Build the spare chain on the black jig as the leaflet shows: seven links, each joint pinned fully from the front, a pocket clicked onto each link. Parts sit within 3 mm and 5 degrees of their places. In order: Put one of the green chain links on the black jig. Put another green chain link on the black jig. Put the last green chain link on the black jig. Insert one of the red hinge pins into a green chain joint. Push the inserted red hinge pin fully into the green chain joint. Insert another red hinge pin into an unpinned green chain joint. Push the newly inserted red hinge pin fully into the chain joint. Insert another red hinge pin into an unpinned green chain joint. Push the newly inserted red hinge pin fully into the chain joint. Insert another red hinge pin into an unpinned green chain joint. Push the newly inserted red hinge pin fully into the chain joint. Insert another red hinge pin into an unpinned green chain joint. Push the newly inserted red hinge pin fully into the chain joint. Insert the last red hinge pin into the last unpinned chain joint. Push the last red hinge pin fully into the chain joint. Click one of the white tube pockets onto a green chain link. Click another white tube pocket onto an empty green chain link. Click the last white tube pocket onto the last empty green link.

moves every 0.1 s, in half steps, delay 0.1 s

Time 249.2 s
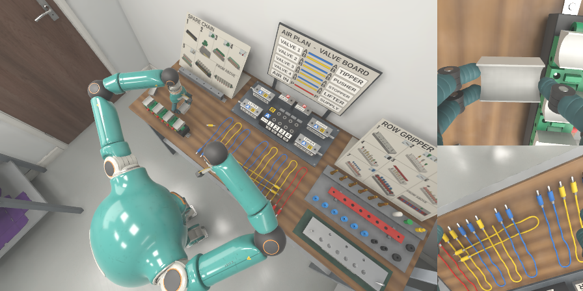C568 R486704298500600500449500586126t500425646i512574647m488574647e525672240 L434732390502600501438502422053t500536645i512465647m488466646e357682379

L446506449498508502500
L465514465498506502500
L484510482
hold
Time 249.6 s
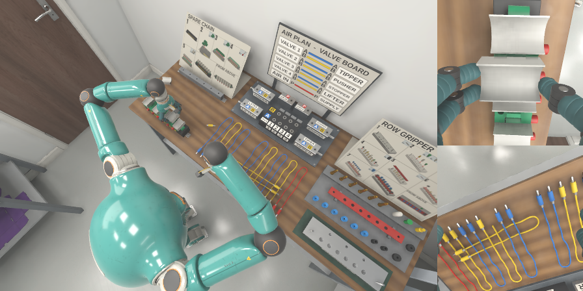C568 R487704298500600500449500586126t500425646i512574647m488574647e525672240 L424734380502600501434502425053t500536645i512465647m488466646e349688377

L500500500498500502500
hold
L500502500
L500504502
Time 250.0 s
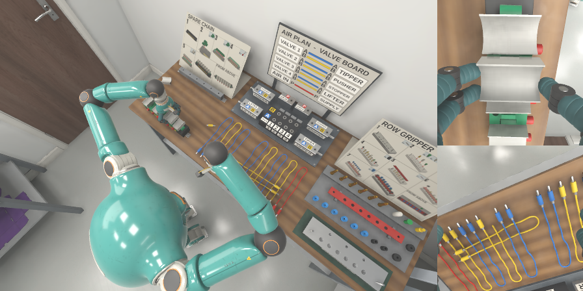C568 R487704298500600500449500586126t500425646i512574647m488574647e525672240 L424734379501600500434500425053t500536645i512465647m488466646e349688377

L502506502
L502506502
L500506500
L500508500
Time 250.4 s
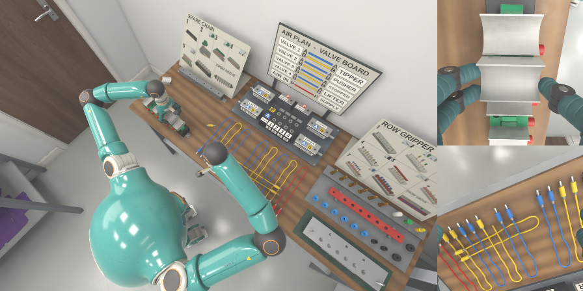C568 R487704298500600500449500586126t500425646i512574647m488574647e525672240 L424735380501600500434500425053t500536645i512465647m488466646e349688377

L500508500
L500506500
hold
hold
